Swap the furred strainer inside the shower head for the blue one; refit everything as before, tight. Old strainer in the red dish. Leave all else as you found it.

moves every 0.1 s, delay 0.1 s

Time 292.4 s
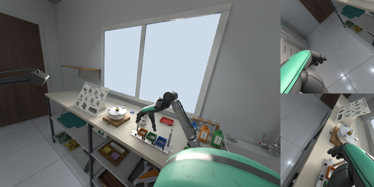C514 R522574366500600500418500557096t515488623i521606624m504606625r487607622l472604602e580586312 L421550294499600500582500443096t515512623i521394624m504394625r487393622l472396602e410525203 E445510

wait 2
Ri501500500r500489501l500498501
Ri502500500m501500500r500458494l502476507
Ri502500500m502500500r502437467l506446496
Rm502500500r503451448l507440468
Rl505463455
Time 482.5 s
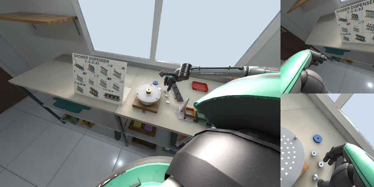C546 R553605371500600501501499600043t515518624i524575625m506576626r490541562l478540556e616529294 L415539280499600500553500415096t515512623i521394624m504394625r487393622l472396602e384529197 E468545

R449476486499518500500r500500502
R444488485500518500500r500500502l501500502
R442496485500518499500e453515550
R454508487500518499500e453513542
R471518493500518499500r500499501l500500501
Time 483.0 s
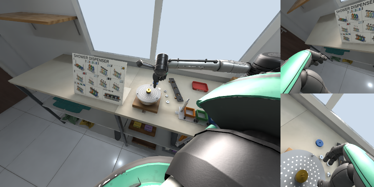C546 R529595363499600500533500595044t515517624i524575625m506576625r490541565l479540559e602536312 L415539280499600500553500415096t515512623i521394624m504394625r487393622l472396602e384529197 E468545

R488528495499518500500
R497528498500518500500
R500519499500513500500
R500509500500506500500
hold
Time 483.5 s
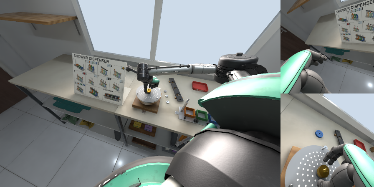C546 R521605361501600500559499581044t515517624i524575625m506576625r490540566l479539560e588542321 L415539280499600500553500415096t515512623i521394624m504394625r487393622l472396602e384529197 E468545

hold
hold
Rt500504500i500496500m500497500
Rt500505500i500495500m500496500
Rt500505500i500495500m500496500
Rt500505500i500495500m500496500
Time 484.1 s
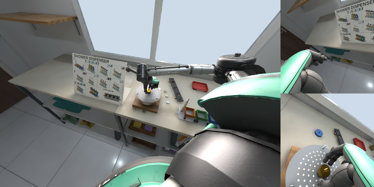C546 R521606361500600500560500580038t515520625i524572625m506574625r490540566l479539560e588542322 L415539280499600500553500415096t515512623i521394624m504394625r487393622l472396602e384529197 E468545

Rt500504500i500495500m500496500
Rt500504500i500495500m500496500
Rt500505500i500495500m500496501
Rt499505500i499499500m500496501
Rt500502500i499498500m500499500
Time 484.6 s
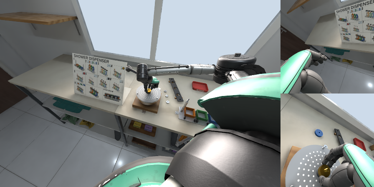C546 R521606361500600500560500580026t516526625i524566626m506568625r490540566l479539560e588542322 L415539280499600500553500415096t515512623i521394624m504394625r487393622l472396602e384529197 E468545

Rt500509497i499494498m500497498r500500499l500500499
Rt501514496i499491498m500494497r500500497l500500497
Rt501514496l501500497
R500499500500498500500t501514496i499491497m500493497r500500497
R500499500500490500500t501515496r500500497l501501498
R500500500500482501500m500493498l501500498
